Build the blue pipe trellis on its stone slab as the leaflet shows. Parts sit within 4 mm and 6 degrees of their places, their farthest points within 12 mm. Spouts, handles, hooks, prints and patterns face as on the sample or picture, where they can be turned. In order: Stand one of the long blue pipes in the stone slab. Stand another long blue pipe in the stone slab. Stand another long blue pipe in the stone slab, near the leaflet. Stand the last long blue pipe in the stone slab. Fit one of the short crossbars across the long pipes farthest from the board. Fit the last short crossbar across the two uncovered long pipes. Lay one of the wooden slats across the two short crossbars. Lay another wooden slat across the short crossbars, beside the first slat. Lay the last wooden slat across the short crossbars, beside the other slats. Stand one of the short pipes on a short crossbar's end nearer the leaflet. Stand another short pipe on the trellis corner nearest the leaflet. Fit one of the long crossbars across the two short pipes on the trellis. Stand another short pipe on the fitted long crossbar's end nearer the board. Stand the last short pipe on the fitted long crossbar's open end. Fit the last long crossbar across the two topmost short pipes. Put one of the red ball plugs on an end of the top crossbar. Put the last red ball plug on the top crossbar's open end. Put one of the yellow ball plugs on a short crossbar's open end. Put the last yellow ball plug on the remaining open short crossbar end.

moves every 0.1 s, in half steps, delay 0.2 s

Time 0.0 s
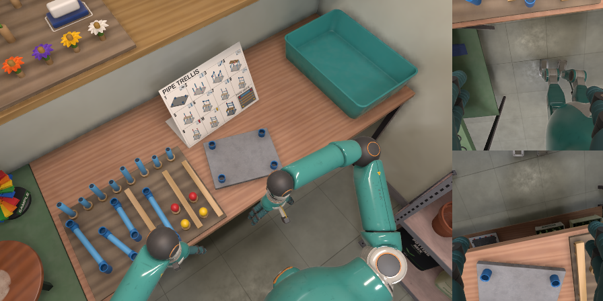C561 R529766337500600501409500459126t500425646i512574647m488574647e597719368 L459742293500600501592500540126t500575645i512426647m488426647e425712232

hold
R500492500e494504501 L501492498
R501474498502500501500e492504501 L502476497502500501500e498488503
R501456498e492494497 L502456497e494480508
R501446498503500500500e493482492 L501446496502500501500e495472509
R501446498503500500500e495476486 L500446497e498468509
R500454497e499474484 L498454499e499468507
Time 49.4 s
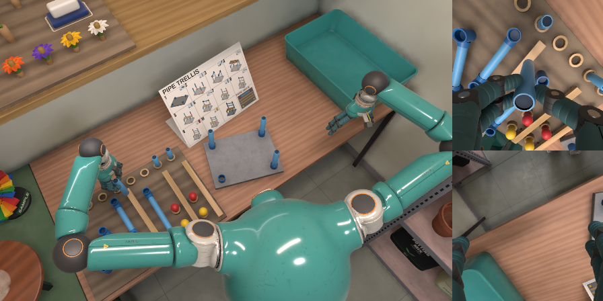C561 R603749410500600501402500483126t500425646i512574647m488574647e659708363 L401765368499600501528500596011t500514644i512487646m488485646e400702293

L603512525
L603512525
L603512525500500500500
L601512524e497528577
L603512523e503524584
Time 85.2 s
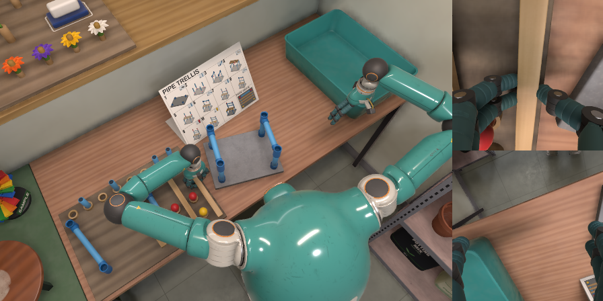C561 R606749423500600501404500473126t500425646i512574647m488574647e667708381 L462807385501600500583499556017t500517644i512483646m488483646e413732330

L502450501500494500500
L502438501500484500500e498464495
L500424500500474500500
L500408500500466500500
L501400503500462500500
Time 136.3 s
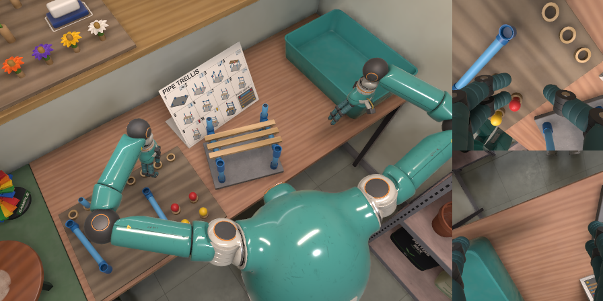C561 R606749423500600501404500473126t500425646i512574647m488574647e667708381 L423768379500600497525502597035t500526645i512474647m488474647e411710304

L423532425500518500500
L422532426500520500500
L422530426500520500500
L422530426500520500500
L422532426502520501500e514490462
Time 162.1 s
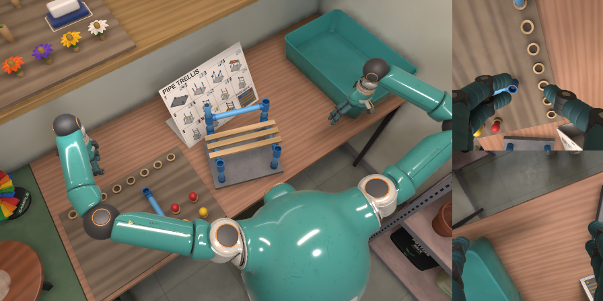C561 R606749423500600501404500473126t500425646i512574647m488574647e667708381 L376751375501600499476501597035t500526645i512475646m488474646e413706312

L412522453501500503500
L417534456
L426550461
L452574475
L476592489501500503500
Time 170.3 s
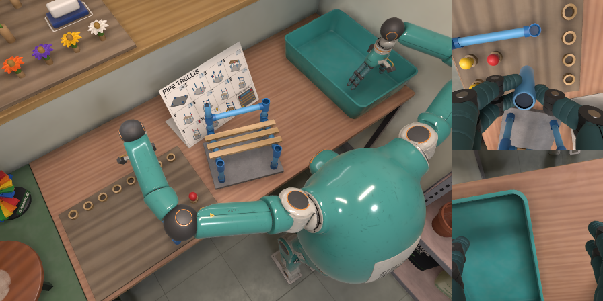C561 R630749466500600501412500453126t500425646i512574647m488574647e698708438 L427755376501600501461499592011t500514644i512486645m488485646e464707311

L543490511500502500500
L565486517
L581482520500502500500
L592478525500504500500
L595478531
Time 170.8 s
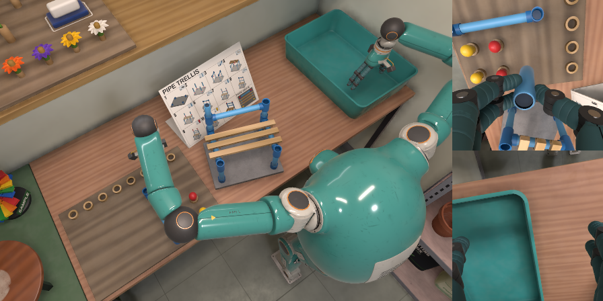C561 R630749466500600501412500453126t500425646i512574647m488574647e698708438 L441751380500600501462499593011t500514644i512486645m488485646e465706309

L597478535498504499500
L596476536498504499500
L595476541
L592476544501504498500t500475487i500521491m500524489e499488550
L591476548e501488557
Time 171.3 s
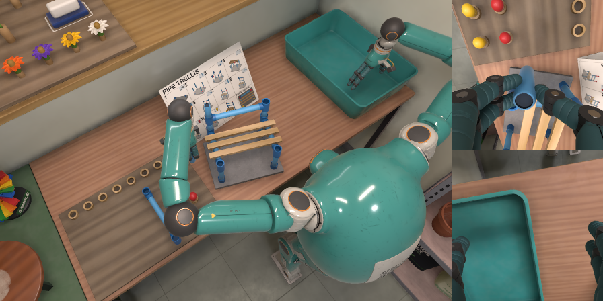C561 R630749466500600501412500453126t500425646i512574647m488574647e698708438 L467745389500600501465499594011t500514644i512486645m488485646e464705316

L588476551500504500500e500488567
L588478554e505486579
L586474557500504500500
L583476560
L582478561500504500500
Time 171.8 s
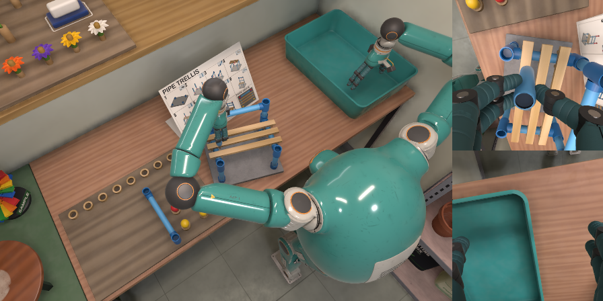C561 R630749466500600501412500453126t500425646i512574647m488574647e698708438 L491739403499600501469499595011t500514644i512486646m488485646e465701335

L578478566500504500500
L575476569500504500500
L574476570e546476584
L573478572500504500500e556464573
L568478574e563466571
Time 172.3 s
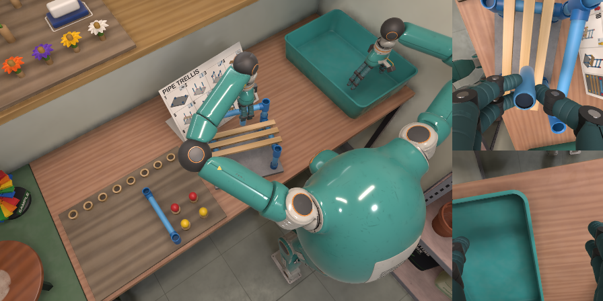C561 R630749466500600501412500453126t500425646i512574647m488574647e698708438 L513732421499600500472500596011t500514644i512486646m488485646e475696360

L564480575502504501500e565476571
L557490569
L546502557501502498500
L529508539501502498500
L517514523502502501500
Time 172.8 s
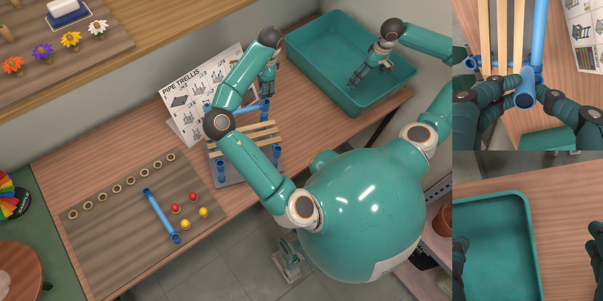C561 R630749466500600500412500453126t500425646i512574647m488574647e698708438 L530729439500600499474500597011t500514644i512486646m488485646e491691378

L509512511502502501500
hold
hold
hold
hold
L497506500498500496500
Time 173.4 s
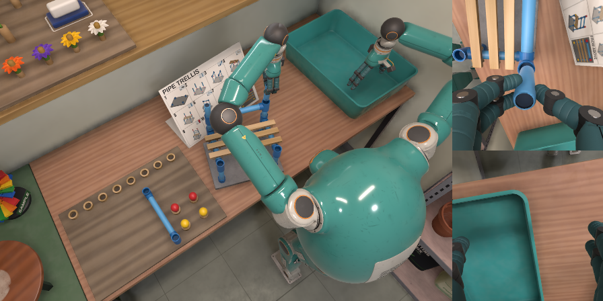C561 R630749466500600501412500453126t500425646i512574647m488574647e698708438 L532731442499600500476500597011t500514644i512486646m488485646e494692381

L497514500495500493500
L497518500
L500520500
L500524500
L500526500
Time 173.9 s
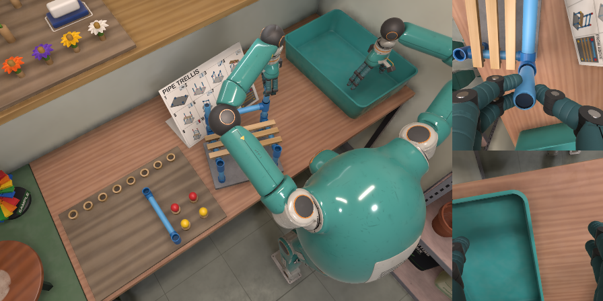C561 R630749466500600500412500453126t500425646i512574647m488574647e698708438 L532734442502600498476502597011t500514644i512486646m488485646e492694381

L500518500
hold
hold
hold
L500514500
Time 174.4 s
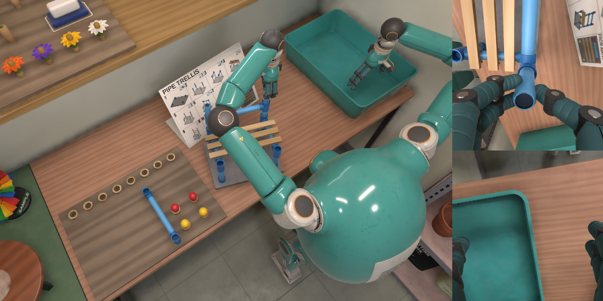C561 R630749466500600500412500453126t500425646i512574647m488574647e698708438 L532737442502600498476502597011t500514644i512486646m488485646e492695381

L500522500
L498526499
L498526499
hold
hold
hold
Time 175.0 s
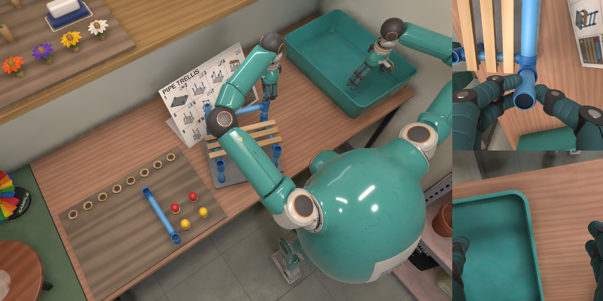C561 R630749466500600501412500453126t500425646i512574647m488574647e698708438 L532740442502600499476502597011t500514644i512486645m488485646e491697381

hold
L500506500t500487494i500511496m500513495
L500500500t500501500i500501500m500501500
L500500500t500501500i500499500m500499500
Lt500502500i500497500m500497500
Lt500502500i500496500m500496500
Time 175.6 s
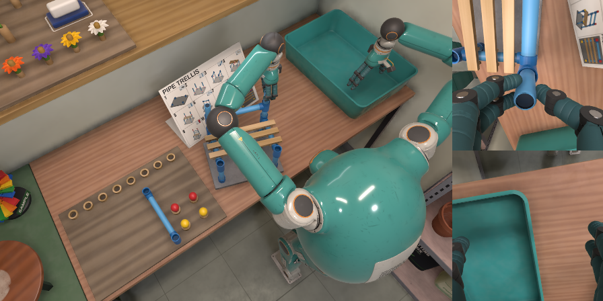C561 R630749466500600500412500453126t500425646i512574647m488574647e698708438 L532740442502600498476502597015t500517644i512485646m488484646e491697382

L500498500t500508500i500491500m500492500
L500486500t500509500i500491500m500492500
L500470500t500507501i500493501
L500456500
L497450497500502500500
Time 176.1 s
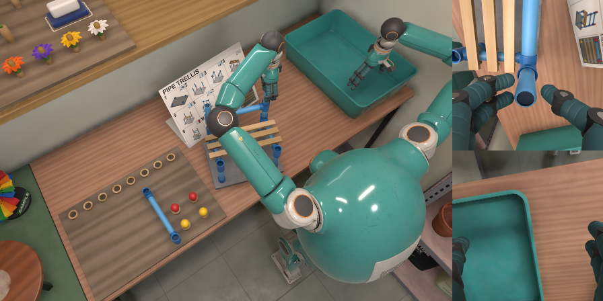C561 R630749466500600501412500453126t500425646i512574647m488574647e698708438 L532737442502600498476502597033t500525645i512476646m488475646e492695381

L478462483500510500500e493478481
L455482466500518500500e472478459
L436508449500522500500e450492442
L427528441500524500500
L422542437498524499500
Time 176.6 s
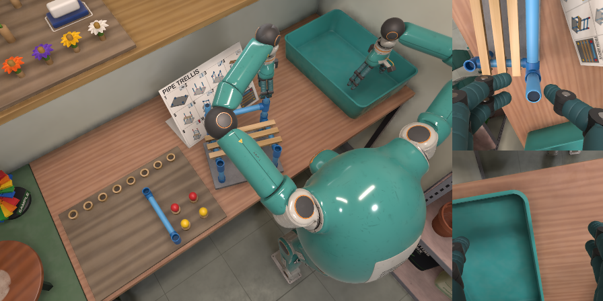C561 R630749466499600501412500453126t500425646i512574647m488574647e698708438 L523730436502600499487502599035t500527645i512475647m488474646e487690373

L424542438500524500500
L424542438500522500500
L425542437500522500500
L424542435500522500500
L424542438498522499500
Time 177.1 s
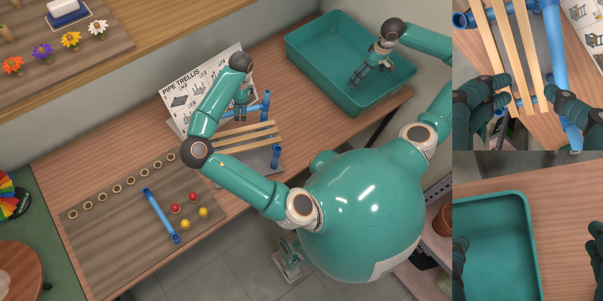C561 R630749466499600501412500453126t500425646i512574647m488574647e698708438 L502741419501600499509501600035t500527645i512475647m488474646e471698353

L424542438497522500500
L424542438499522502500e482512418
L424542438500522500500
L424542438500522500500
L424542438500522500500
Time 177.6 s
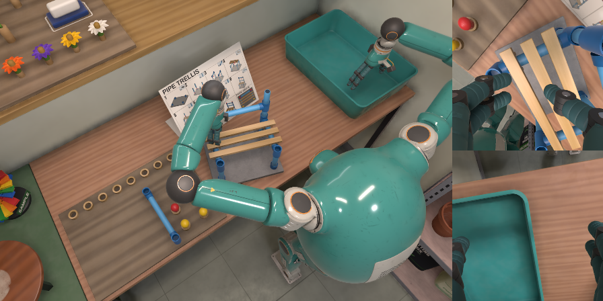C561 R630749466499600500412500453126t500425646i512574647m488574647e698708438 L481752402501600499529501596035t500527645i512475647m488474646e464703330

L425540437500524500500
L425540437500524500500
L424542438500522500500
L422542437500522500500
L422542437500522500500
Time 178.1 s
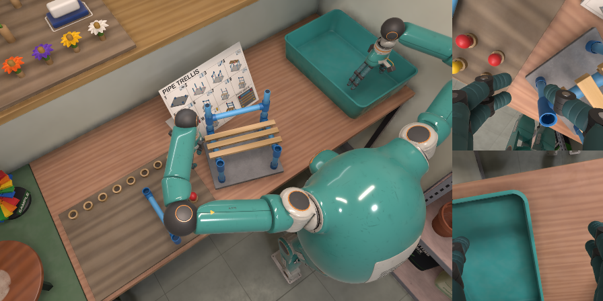C561 R630749466499600501412500453126t500425646i512574647m488574647e698708438 L460764385501600499549501587035t500527645i512475647m488474646e464707311

L425542437502522501500
L425540437502524501500
L424540438500524500500
L424542438500522500500
L425546440500522500500
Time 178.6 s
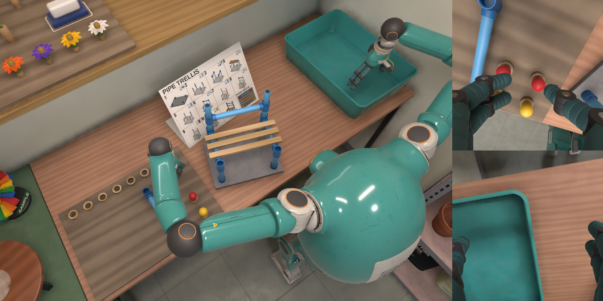C561 R630749466499600501412500453126t500425646i512574647m488574647e698708438 L439775368501600499566500575035t500527645i512475647m488474646e467707300

L431550442500524500500
L449556458502522501500
L467558474502518501500
L483550485500514500500
L492534493499510502500
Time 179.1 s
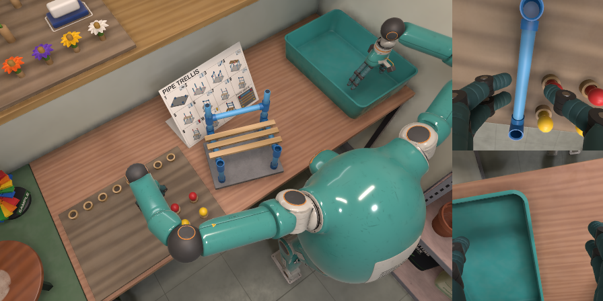C561 R630749466500600501412500453126t500425646i512574647m488574647e698708438 L424790355501600500580499561035t500527645i512475647m488474646e467709299

L498518499
hold
L500500500500500500500
L500500500
L502502501
L503516508501500498500
L504530514503500500500
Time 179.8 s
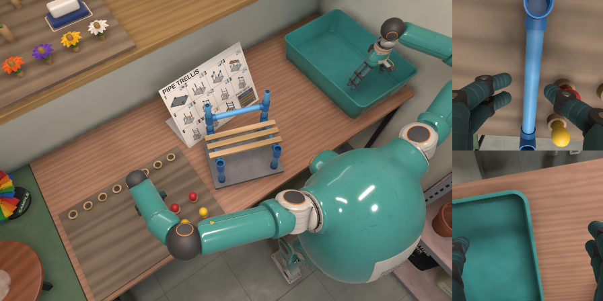C561 R630749466500600501412500453126t500425646i512574647m488574647e698708438 L423794355500600500582500557035t500527645i512475647m488474646e466710300

L501542511
L500544506
L500538500
L500526500
L501514498
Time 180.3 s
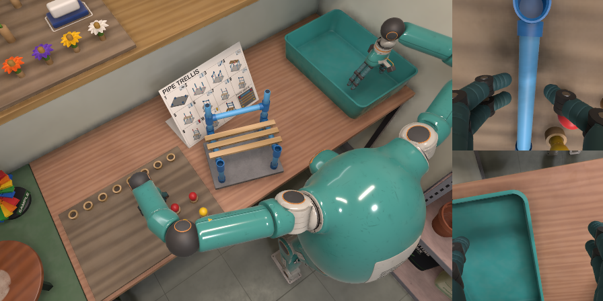C561 R630749466500600500412500453126t500425646i512574647m488574647e698708438 L423804357501600501582499557035t500527645i512475647m488474646e465714303

hold
hold
hold
Lt500492500i500509500m500508500
Lt500488500i500511500m500511500
Lt500497500i500501500m500501500
